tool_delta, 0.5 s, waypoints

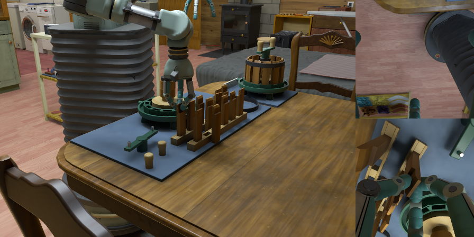R 2 353 992, 1 100 -1, -79 1 61, 2, tips 0 -13 145, 5 5 144, -5 5 145. L 97 142 1690, 0 100 0, -20 0 -98, 142, tips 0 82 147, 71 -41 147, -71 -41 147. Base. Camera 1186, 0 37 93, 100 1 0

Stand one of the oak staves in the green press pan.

R477529420500500480534t500529480i469480469m531480467 L500500500500500500500 B500500500
